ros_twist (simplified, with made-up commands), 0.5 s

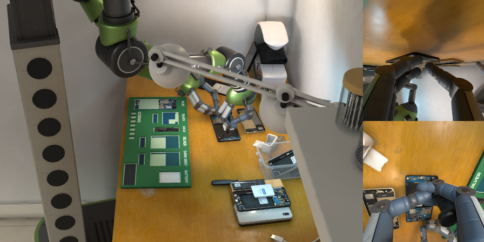R 415 -132 52, -19 1 -98, -98 -4 19, 0, tips 0 4 125, 12 -1 128, -12 4 128. L 406 12 27, 48 -67 -57, 84 54 7, 4, tips 0 11 146, 12 -10 147, -12 -10 147. Base. Camera -116 -1398 1054, 23 78 -58, 96 -28 0

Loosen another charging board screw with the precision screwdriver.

right_twist: {linear: {x: 0.004, y: 0.000, z: 0.022}, angular: {x: 0.00, y: 0.00, z: -0.25}}
right_gripper: {position: 0.000}
right_thumb: {thumb_x: 0.000, thumb_y: 0.000, thumb_z: 0.000}
right_index: {index_x: 0.000, index_y: 0.000, index_z: 0.000}
right_middle: {middle_x: 0.000, middle_y: 0.000, middle_z: 0.000}
left_twist: {linear: {x: 0.000, y: 0.000, z: 0.000}, angular: {x: 0.00, y: 0.00, z: 0.00}}
left_gripper: {position: 0.005}
left_thumb: {thumb_x: 0.000, thumb_y: 0.000, thumb_z: 0.000}
left_index: {index_x: 0.000, index_y: 0.000, index_z: 0.000}
left_middle: {middle_x: 0.000, middle_y: 0.000, middle_z: 0.000}
cmd_vel: {linear: {x: 0.000, y: 0.000}, angular: {z: 0.000}}
